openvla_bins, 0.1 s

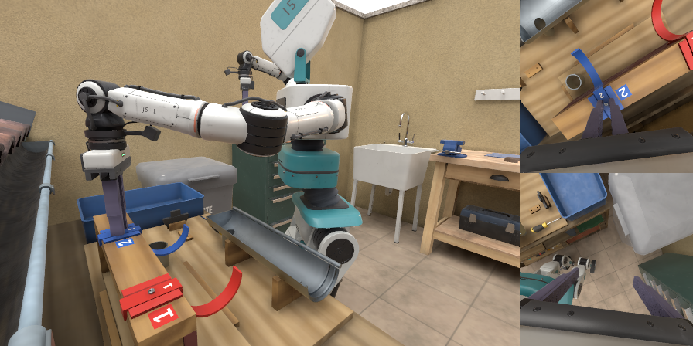R -73 -289 1250, -1 97 24, -9 -24 97, 128. L -295 112 529, -1 97 23, 26 23 -94, 15. Base. Camera 438, 1 -97 -24

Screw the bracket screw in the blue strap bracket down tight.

128 128 128 128 128 128 255 127 128 128 129 84 117 31 128 128 128
